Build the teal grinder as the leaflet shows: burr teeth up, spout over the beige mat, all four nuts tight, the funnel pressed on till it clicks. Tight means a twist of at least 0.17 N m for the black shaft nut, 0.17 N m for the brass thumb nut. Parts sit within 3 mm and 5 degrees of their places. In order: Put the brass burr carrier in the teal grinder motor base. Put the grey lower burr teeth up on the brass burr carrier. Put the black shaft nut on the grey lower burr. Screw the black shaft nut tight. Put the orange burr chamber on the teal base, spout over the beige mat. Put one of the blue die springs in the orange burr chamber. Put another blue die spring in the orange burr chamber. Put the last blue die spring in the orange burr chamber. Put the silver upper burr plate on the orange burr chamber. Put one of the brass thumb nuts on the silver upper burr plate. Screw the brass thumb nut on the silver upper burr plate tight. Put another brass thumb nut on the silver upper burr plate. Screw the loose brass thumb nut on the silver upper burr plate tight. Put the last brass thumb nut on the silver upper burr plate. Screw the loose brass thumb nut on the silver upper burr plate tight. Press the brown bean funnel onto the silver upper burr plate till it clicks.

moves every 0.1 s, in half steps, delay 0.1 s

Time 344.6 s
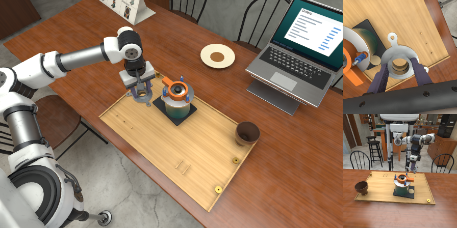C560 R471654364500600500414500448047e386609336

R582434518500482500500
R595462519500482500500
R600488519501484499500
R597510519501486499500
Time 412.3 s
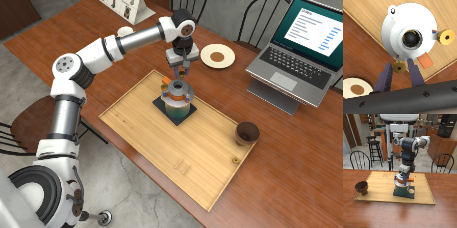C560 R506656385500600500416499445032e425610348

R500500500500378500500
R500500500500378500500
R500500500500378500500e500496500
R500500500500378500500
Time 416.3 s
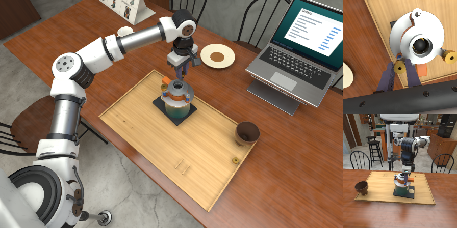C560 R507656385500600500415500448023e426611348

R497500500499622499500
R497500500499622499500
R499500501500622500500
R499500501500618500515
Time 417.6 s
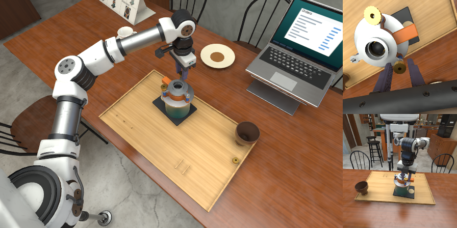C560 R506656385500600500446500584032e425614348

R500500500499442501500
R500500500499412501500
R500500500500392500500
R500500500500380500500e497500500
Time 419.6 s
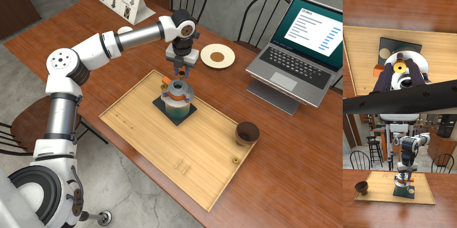C560 R506656385500600500599500483032e425604346

R500500500500378500500
R500500500500378500500
R500500500499378501500
R500500500499378501500
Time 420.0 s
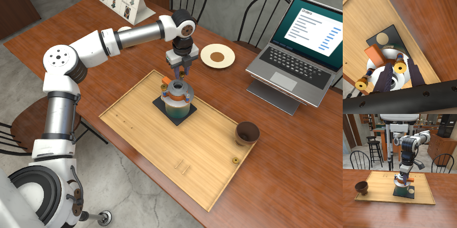C560 R506656385500600500576500565032e425600345

R500500500501380501485
R500500500500398500500
R501498499500428500500
R500500500500486500500
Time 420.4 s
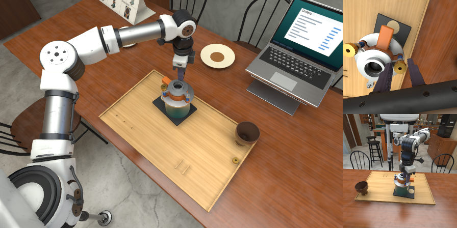C560 R506656385500600500508500600025e426596344

R500500500500540500500
R500500500500584500500
R500500500500610500492
R499500499500620500500
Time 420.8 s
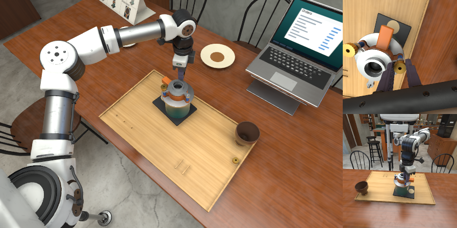C560 R506656385500600500541500591024e426599345

R499500499500622500500
R499500499500622500500
R499500499501622499500
R499500499500622497500
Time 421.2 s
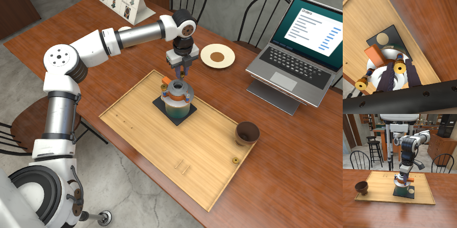C560 R506656385500600500596500527024e425602346

R499500499499622499500
R499500499500622500500
R499500499500622500500
R499500499500622500500
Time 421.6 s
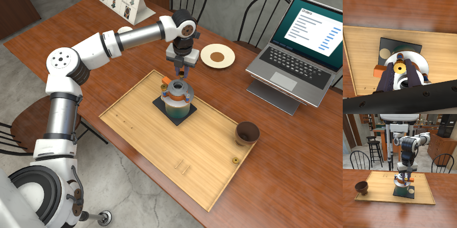C560 R507656385500600501582500443024e425606347

R499500499500622500500
R499500499500624500500
R499500499500624500500
R497500500500622500500
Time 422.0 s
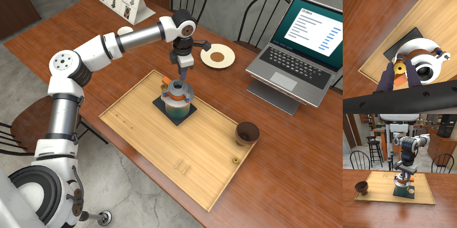C560 R507656385500600500508500400024e425609347

R497500500500622500500
R497500500500622500500
R497500500500622500500
R497500500500622500500
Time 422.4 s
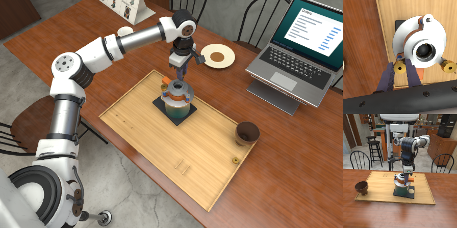C560 R507656385500600500428500430024e425611348

R497500500499622499500
R497500500499622499500
R497500500500622500500
R499500501501622499500
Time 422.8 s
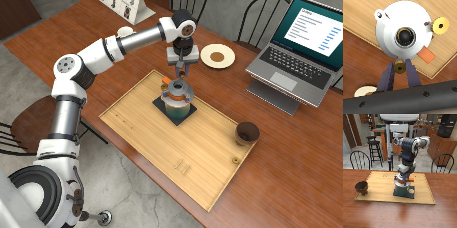C560 R506656385500600500401500511024e426613348

R499500501501618499514
R499500501500600500509
R499500501500576500500
R500500500500542500500
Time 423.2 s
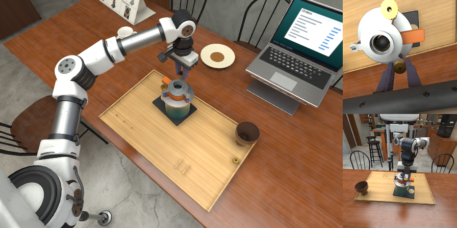C560 R506656385499600500436500577024e426614348

R500500500500516500500
hold
hold
hold
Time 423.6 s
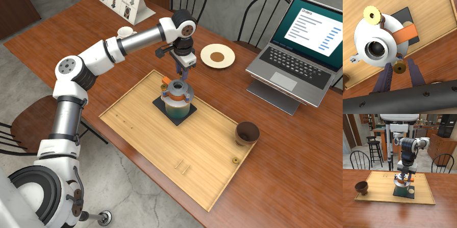C560 R506656385499600500447500584033e426614348

hold
R500500500500472500500
R500500500500442500500
R500500500500412500500e500500500
R500500500500392500500
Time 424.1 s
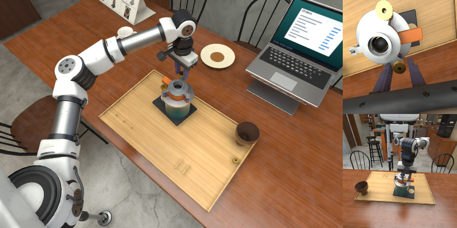C560 R506656385500600500420500560033e426613348

R500500500500380500500
R500500500500378500500
R500500500500378500500
R500500500500378500500
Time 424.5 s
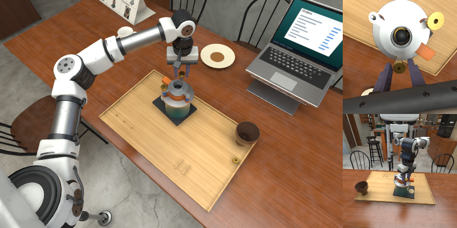C560 R506656385500600500403500477033e425612348

R499500499500378500500
R501500499500378500500e500498500
R500500500500378500500
R500500500500378500500
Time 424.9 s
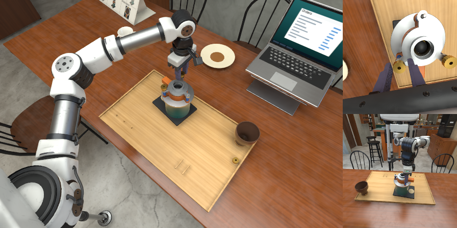C560 R506656385500600500455500411033e425611348

R500500500500378500500
R500498500500378500500
R500500500500378500500
R500500500500378500500
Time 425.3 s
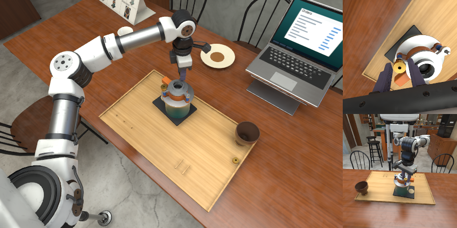C560 R506656385500600500540500409033e425608347

R500500500500378500500
R500500500500376500500
R500500500500376500500
R500498500500378500500
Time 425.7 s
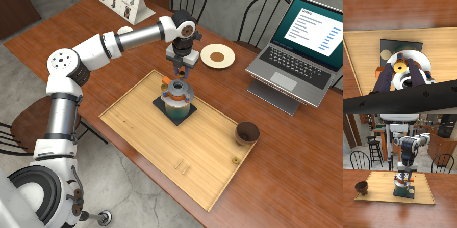C560 R506656385500600501596500473033e425605347

R500500500500378500500
R500500500500378500500
R500500500500378500500
R500500500500378500500
